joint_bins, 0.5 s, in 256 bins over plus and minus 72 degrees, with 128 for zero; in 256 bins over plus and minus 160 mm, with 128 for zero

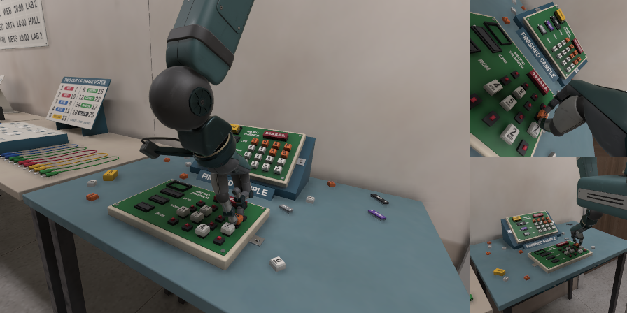R joints 11 72 133 -64 -18, 389 -61 49, 1 -19 -98, 100 6 0, 4, tips 14 34 124, 15 63 125, 6 44 73. Torso joints 842. Base. Camera 63 -249 272, 82 50 -29, 53 -85 5

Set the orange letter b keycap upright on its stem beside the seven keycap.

128 128 128 129 128 12 128 129 127 128 129 128 128 128 128 128 128 128 128
